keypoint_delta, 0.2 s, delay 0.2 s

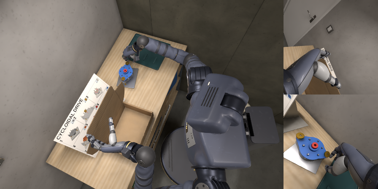R -198 1090 727, 0 100 0, -98 0 19, 17, tips 15 24 124, 15 67 125, 6 43 74, -10 40 66, -22 39 59. L -255 750 182, -51 6 86, 82 -27 51, 96, tips 15 12 123, 21 -106 124, 4 -106 125, -13 -107 122, -28 -104 102. Base. Camera 1198, -10 91 40, 99 11 0

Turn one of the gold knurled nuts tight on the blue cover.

R466500502505500499496500501t500500500i501502500m500500500r500500500l500500500 L501500499499500499499500499 B500500500
